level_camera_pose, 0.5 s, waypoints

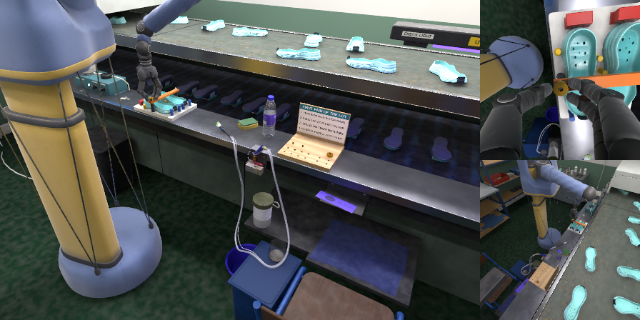R -491 699 1694, 0 100 0, 65 0 76, 27, tips 0 -26 176, 15 24 178, -15 23 178. Base. Camera 1562, 0 55 83, 100 -1 0
R377675673500600500565500576027t500500500i500500500m500500500 B500500500

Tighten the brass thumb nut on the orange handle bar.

R377675674500600500592500539016t500506500i500493500m500495500
